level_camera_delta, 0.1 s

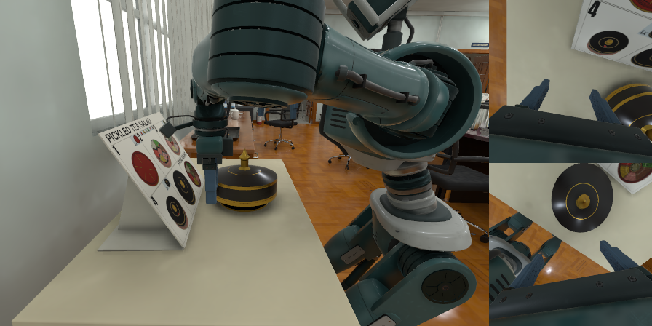R 97 81 782, 1 100 -3, -74 3 67, 107. L -67 217 509, 1 100 0, -7 0 100, 77. Base. Camera 359, 0 29 96, 100 -1 0

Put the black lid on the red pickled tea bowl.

R502499500500500499502 L500500500 B500500500
